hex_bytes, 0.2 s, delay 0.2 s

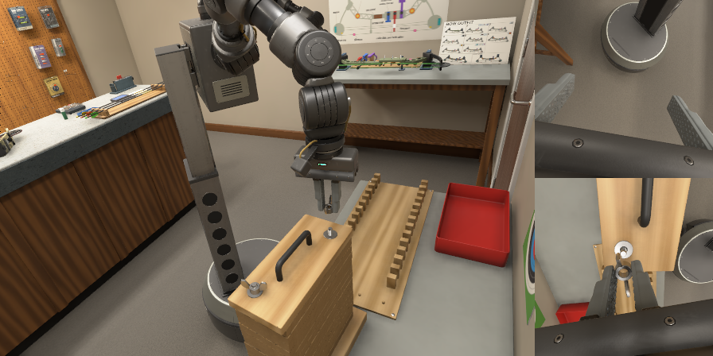R 67 402 556, 0 100 0, -92 0 40, 19. L 146 440 1620, -32 85 -43, -80 0 60, 110. Base. Camera 785, -7 50 86, 99 14 0

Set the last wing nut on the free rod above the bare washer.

7FD8048F4800800800FFF800800800800800800000800800800
